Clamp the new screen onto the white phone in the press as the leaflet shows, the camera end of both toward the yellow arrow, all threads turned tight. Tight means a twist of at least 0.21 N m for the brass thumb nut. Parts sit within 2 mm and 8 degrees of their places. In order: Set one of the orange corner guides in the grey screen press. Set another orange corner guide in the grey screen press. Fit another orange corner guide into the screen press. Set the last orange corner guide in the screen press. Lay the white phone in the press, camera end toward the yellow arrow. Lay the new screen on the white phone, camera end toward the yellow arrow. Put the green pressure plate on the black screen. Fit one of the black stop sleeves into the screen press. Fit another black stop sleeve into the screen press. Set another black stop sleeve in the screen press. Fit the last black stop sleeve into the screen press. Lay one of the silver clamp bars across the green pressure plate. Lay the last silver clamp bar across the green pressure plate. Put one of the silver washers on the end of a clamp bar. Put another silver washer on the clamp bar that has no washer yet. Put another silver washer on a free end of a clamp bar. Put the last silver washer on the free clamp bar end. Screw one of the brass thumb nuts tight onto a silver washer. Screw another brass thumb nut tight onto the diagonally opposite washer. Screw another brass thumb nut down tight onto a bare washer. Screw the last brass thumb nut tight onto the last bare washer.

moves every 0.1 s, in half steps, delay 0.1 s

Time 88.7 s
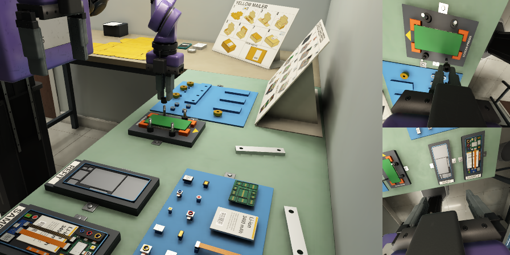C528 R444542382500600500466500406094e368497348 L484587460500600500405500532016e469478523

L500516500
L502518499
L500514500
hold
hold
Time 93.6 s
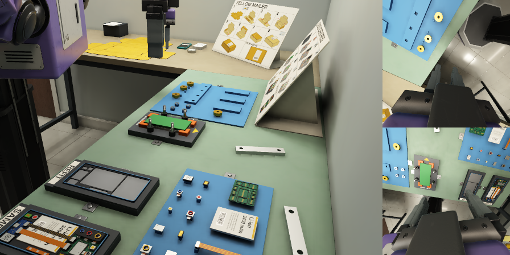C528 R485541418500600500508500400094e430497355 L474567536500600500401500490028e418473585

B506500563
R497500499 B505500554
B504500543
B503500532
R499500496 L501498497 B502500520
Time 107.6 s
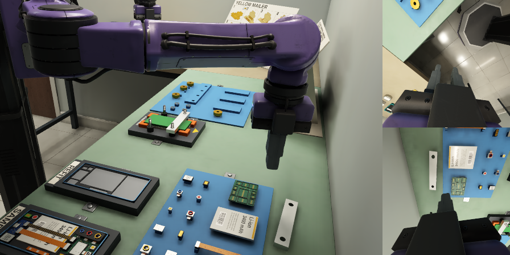C528 R539581372501600500401501513000e455527360 L460567557500600500406500465028e394473590

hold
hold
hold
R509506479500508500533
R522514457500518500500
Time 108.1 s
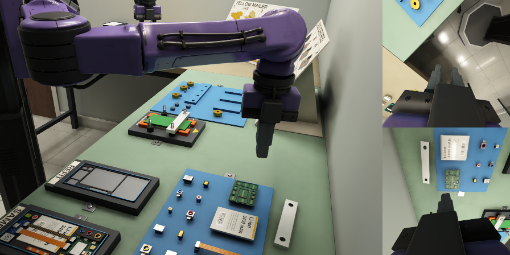C528 R537580377501600500401501513000e454528360 L460567557500600500406500465028e394473590

R539528423500530500500
R551538402500538500500
R549554402500538500500
R540564421499532498500
R526570450499520498500
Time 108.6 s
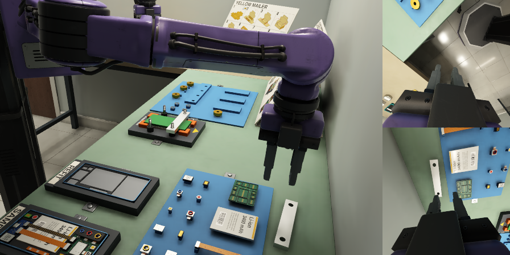C528 R544586362500600500405499532033e461521363 L460567557500600500406500465028e394473590

R514564475499510498500
R505544492
hold
R500506500
hold
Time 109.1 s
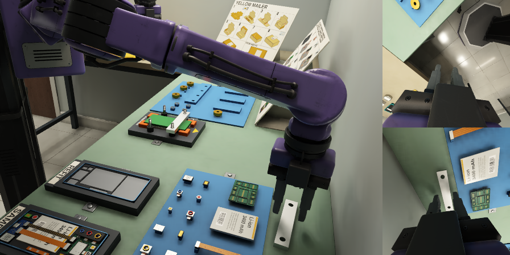C528 R547598356500600500409500541033e467521367 L460567557500600500406500465028e394473590

hold
R500514500
R500528500
R500536500
R500534500
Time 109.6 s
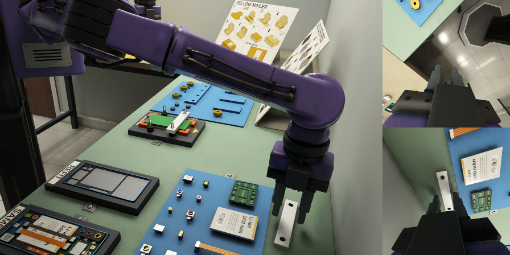C528 R547600355500600500409500541033e467521368 L460567557500600500406500465028e394473590

R500522500
hold
hold
R500500500500500500467
hold
hold
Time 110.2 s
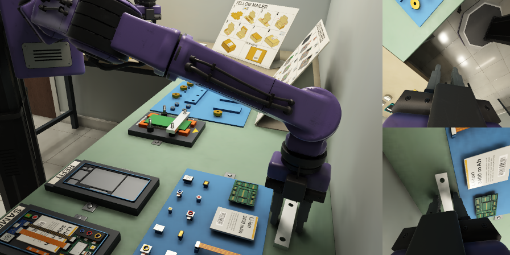C528 R547604355500600500409500541033e469522369 L460567557500600500406500465028e394473590

hold
hold
hold
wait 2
R500472500
R499440503
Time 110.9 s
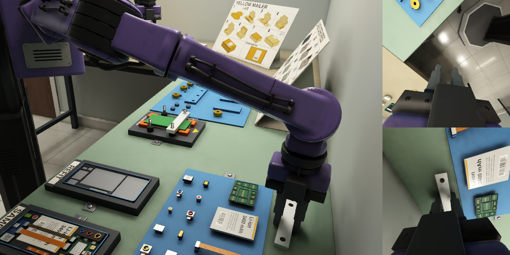C528 R547604355500600500409500541023e469522369 L460567557500600500406500465028e394473590

R495404510
R486388525
R470400561
R451428598
R437452628
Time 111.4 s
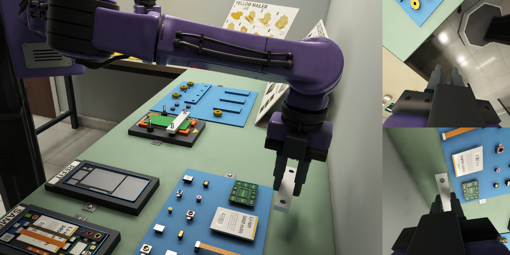C528 R544586361501600500409500541023e462520364 L460567557500600500406500465028e394473590

R432464641
R428468649
R426470650
R424470651
R424472651
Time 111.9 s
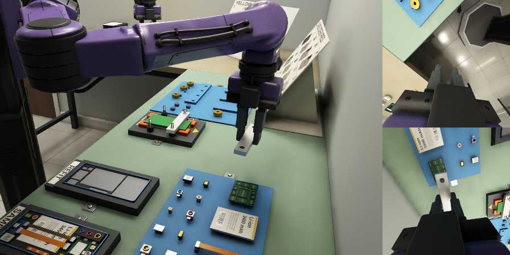C528 R530578391501600500409501541023e453530359 L460567557500600500406500465028e394473590

R424472651
R424472651
R426472648
R429476640
R441482614
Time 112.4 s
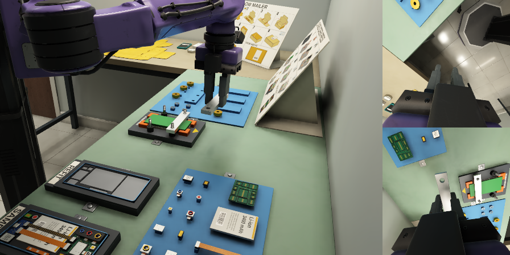C528 R515572422501600499409501541023e456524361 L460567557500600500406500465028e394473590

R455488583
R473492549
hold
hold
hold
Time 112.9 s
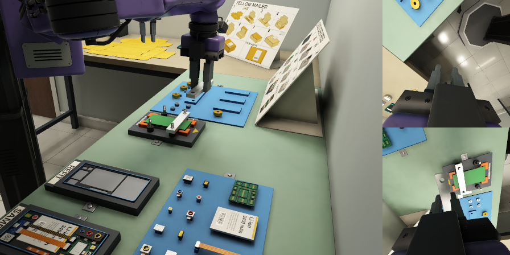C528 R508570435500600500409500541023e462514365 L460567557500600500406500465028e394473590

hold
B499500497
B498500489
B496500476
B493500462
R499500496 B491500450
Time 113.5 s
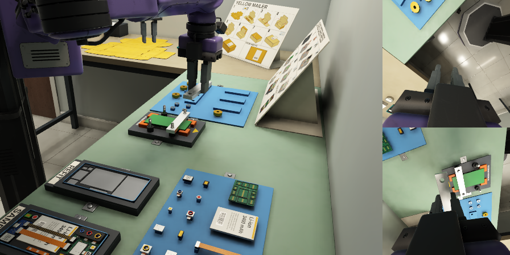C528 R506570432500600500410500544023e458514363 L462568555500600500405500468028e397473590

L499498496 B489501441
R497498497 B488501433
L501500497 B487501428
B486501425
B485501423
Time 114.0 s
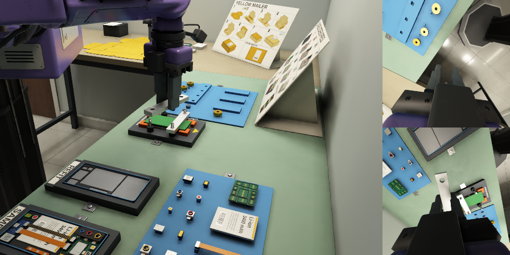C528 R487570404500600500422500563023e424514348 L472567534500600500400500490028e416473583

B486501423
B487501427
R500500500498502501500 B487501433
B488501440
B491501449
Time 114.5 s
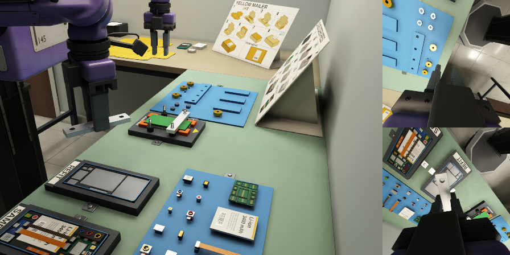C528 R455570379500600500442500582023e380514342 L476567507500600500402500518028e436473570

R501498502500500500500 L499500503 B493500461
B495500473
L501500504 B497500485
R503500503 L501500504
hold
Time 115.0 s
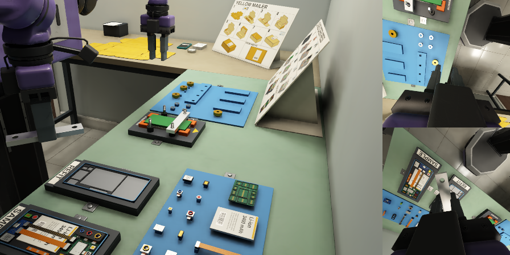C528 R438570369500600500454500589023e358514343 L476567494500600500405500531028e445473562

hold
hold
R500498500
hold
hold
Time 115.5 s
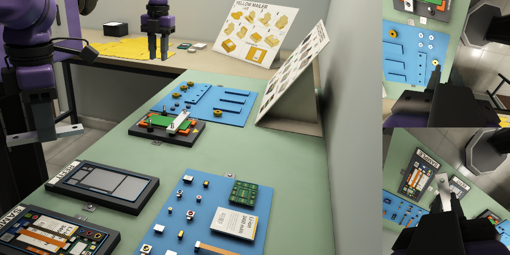C528 R438570370500600500454500589023e359513343 L476567495500600500405500531028e444473562

hold
R510504522500494500500 L509500529
R523510543500488500500 L519500557
R534514566500482500500 L527500584
R540516579500478500500 L532500597e470540578
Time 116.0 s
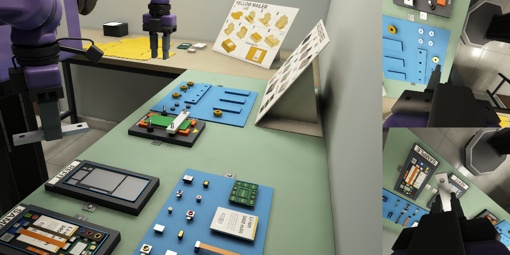C528 R440571373500600500451500587023e362511343 L478567500500600500405500531028e443474565

R545518586500476500500 L533500599e478580600
R552522598502472499500 L530500591e491628617
R561526616502468499500 L527500582e498660612
R571528631502464499500 L523502560e499632577
R574530639502460499500 L513502536e499576537
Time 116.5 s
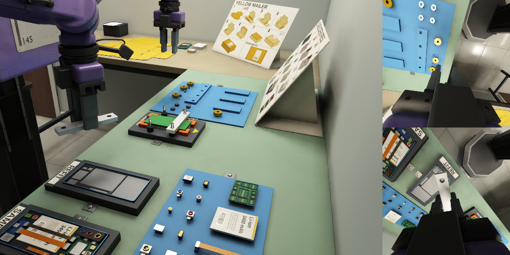C528 R451575393499600499435500576023e381500348 L484567519500600499405500531028e439493587

R574532639502460499500 Le500528511
R571532638504460499500
R572532640503460497500
R573530641501460497500
R572530640501462497500
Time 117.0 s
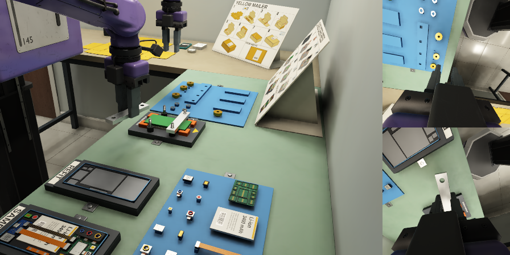C528 R467582422499600499416500554023e410498363 L485567521500600500405500531028e439503591

R569530632502464499500
R556528607502470499500 L500500500
R540524577502478499500
R523516545501486497500
hold
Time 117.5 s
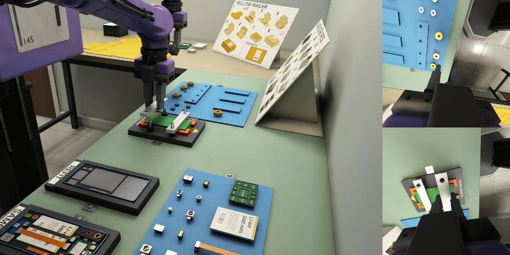C528 R479588446499600500406499534023e429503384 L485567522500600500405500531028e439503591

hold
hold
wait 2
R501504497
R501510497
R501516497
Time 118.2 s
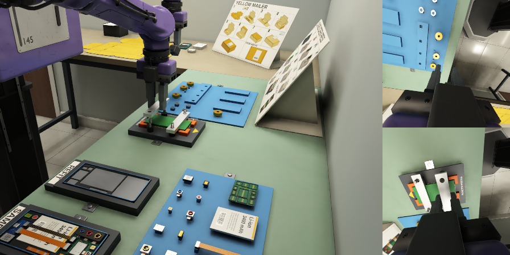C528 R479589447500600500405500532023e430504386 L485567522500600500405500531028e439503591

R501518497
R500514500
hold
R500502500
hold
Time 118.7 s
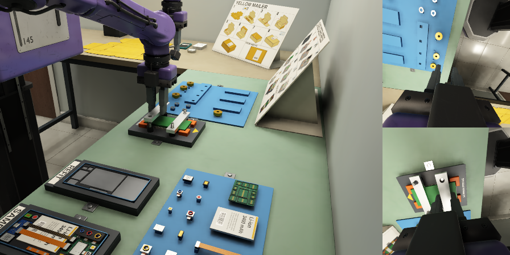C528 R480592447500600500405500532023e431506386 L485567522500600500405500531028e439503591

hold
R499512498
R500522500
R500528500
R500526500
hold
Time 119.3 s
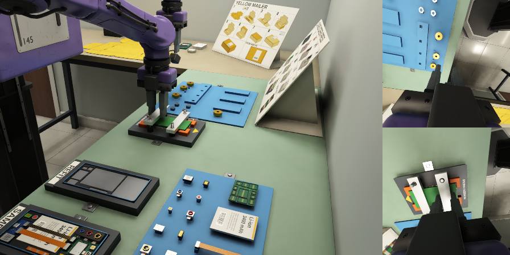C528 R480595447500600500405500532023e431508386 L485567522500600500405500531028e439503591

hold
hold
hold
R500500500500500500510
hold
hold
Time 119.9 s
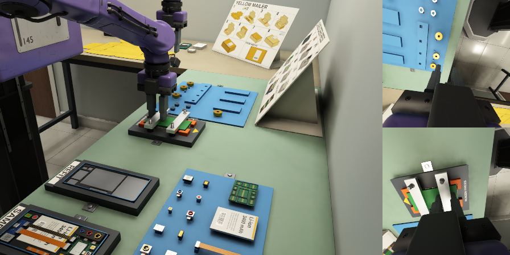C528 R480597447500600500405500532028e432509386 L485567522500600500405500531028e439503591

hold
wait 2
R497476499 L504510477500500500496e520492486
R496452495 L508524454e543482467
R484428476 L515544420e571458433
R471422451 L519560392500502500500e589448402
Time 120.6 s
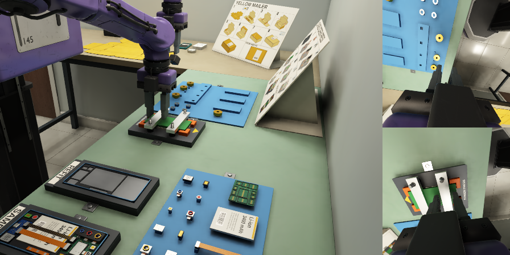C528 R479594447500600500405500532033e431507386 L486569519500600500405500531024e442501589

R449430421 L521570370e600450374
R431446396 L521576364e598470364
R421458380 L518580373497504499500
R417464375 L515582394
R415464376 L509578428
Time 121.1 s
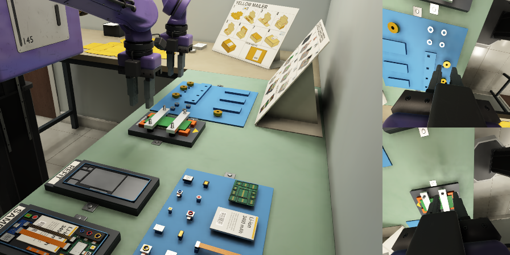C528 R469580430501600500405501532033e417498370 L490583495500600501405499532024e461493565

R415464376 L506568459
R414464374 L503544484
R414466374 L500522496
R415466376
R419468383
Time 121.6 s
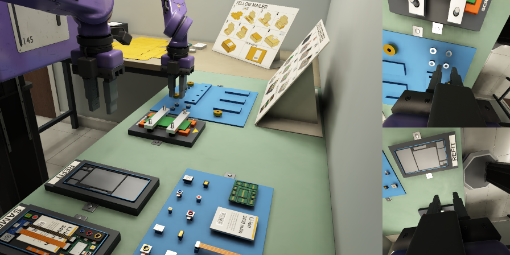C528 R452573404501600500405501532033e389497351 L492595485500600500405500532024e469496553

R433474403
R450482429
R470490460
hold
hold
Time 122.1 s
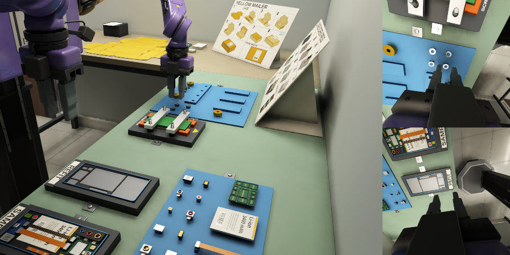C528 R439567385501600501405501532033e365506344 L491596485500600500405500532024e469496553

hold
hold
L500514500
L501526502
L501534502e511520496
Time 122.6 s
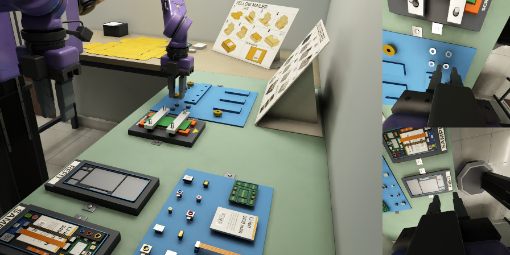C528 R438567384500600500405500532033e365506344 L492596485500600500405500532024e469496553

L503530501
L500522500
L500512500
hold
hold
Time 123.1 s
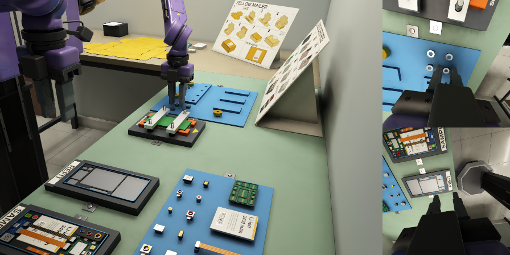C528 R438567384500600500405500532033e365506344 L492602486500600500405500533024e471499552

hold
L501500502500500500476
hold
hold
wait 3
L500474500
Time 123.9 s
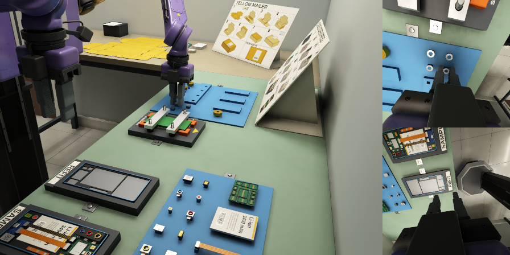C528 R438567384500600500405500532033e365506344 L492602486500600500405500532015e471499552

L500450496
L504426481
L506422459
L515440422e507480440
L523466386e521498404
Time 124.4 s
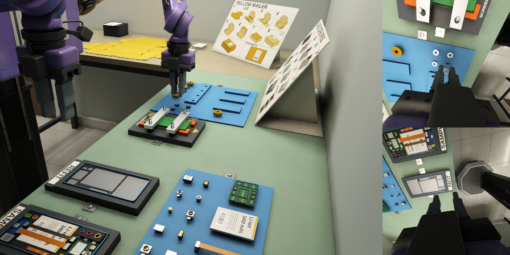C528 R438567384500600500405500532033e365506344 L493590482500600500405500532015e468494552

L528490365e528514381
L529500361e522524376
L521508387
L513512420
L508512459
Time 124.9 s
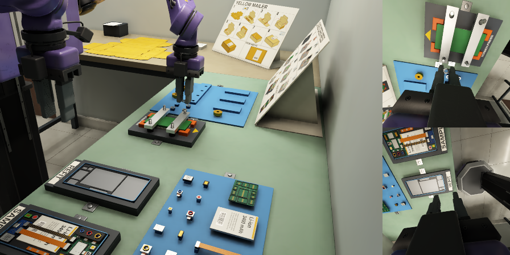C528 R438567384500600500405500532033e365506344 L498588456500600501405499533015e473496529

L504506481
hold
hold
hold
L501506502
L499510503
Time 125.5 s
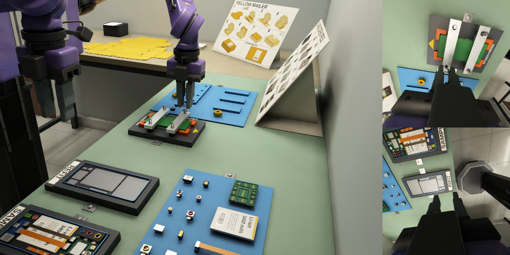C528 R438567384500600500405500532033e365506344 L499589453500600500405500532015e473498524

L499518503
L501520502
hold
L500508500
hold
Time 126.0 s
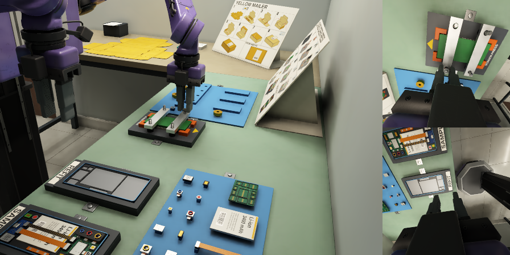C528 R438567384500600500405500532033e365506344 L499592453500600500405500532015e473499523

hold
hold
L500506500
L500512500
L500512500
L500508500500500500510
